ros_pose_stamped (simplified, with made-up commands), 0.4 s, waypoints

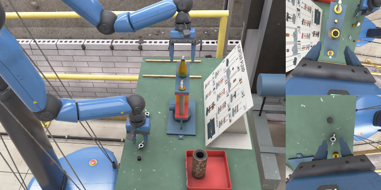R 427 -114 47, 0 0 -100, -100 9 0, 40. L 622 95 314, -3 -25 -97, -99 13 0, 75. Base. Camera 521 -893 1048, -6 73 -68, 100 1 -8
right_pose: {position: {x: 0.4274, y: -0.1144, z: 0.0470}, orientation: {x: 0.675, y: -0.738, z: 0.000, w: 0.002}}
right_gripper: {position: 0.0399}
left_pose: {position: {x: 0.6217, y: 0.0949, z: 0.3138}, orientation: {x: 0.654, y: -0.745, z: 0.087, w: 0.096}}
left_gripper: {position: 0.0748}
base: {forward: 0.0000, left: 0.0000, turn_left: 0.000}

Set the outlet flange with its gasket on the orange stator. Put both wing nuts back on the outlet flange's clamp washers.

right_pose: {position: {x: 0.4270, y: -0.1145, z: 0.0474}, orientation: {x: 0.675, y: -0.738, z: 0.000, w: 0.002}}
left_pose: {position: {x: 0.5684, y: 0.1186, z: 0.3214}, orientation: {x: 0.591, y: -0.796, z: 0.121, w: 0.046}}
base: {forward: -0.0002, left: 0.0000, turn_left: 0.000}
